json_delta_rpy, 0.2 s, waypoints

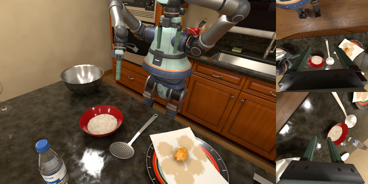R 515 8 179, 34 22 -91, 68 61 40, 38. L 365 189 346, 0 0 -100, 0 100 0, 80. Camera 1008 558 576, -64 -53 -55, -66 75 4

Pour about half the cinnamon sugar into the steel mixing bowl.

{"right": {"position": {"x": 43.9, "y": 17.5, "z": -40.4}, "rotation": {"roll": 4.2, "pitch": -2.3, "yaw": -8.6}}, "left": {"position": {"x": 0.3, "y": -0.2, "z": 0.1}, "rotation": {"roll": 0.0, "pitch": 0.1, "yaw": 0.0}}}
